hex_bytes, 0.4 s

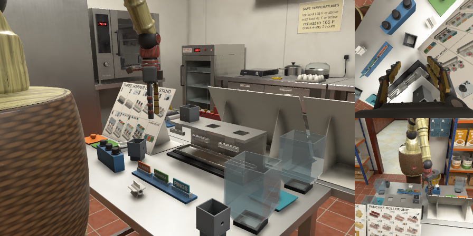R -104 242 1071, 0 100 -1, 2 1 100, 80. Base. Camera 435, 0 24 97, 100 2 0

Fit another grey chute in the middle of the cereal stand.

A91766AF37E97F3B4064B800800800
